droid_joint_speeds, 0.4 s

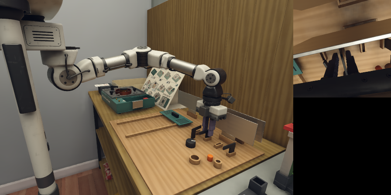R joints -3 102 102 87 77 78 -71, 681 -361 897, 0 -1 -100, -17 -98 1, 19. Torso joints 638. Base. Camera 139 -685 1217, 56 78 -29, 81 -58 1

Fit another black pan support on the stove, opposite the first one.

[0.00, 0.00, 0.00, 0.00, 0.00, 0.00, 0.00, 1.00, 0.000, 0.000, 0.000, 0.000]
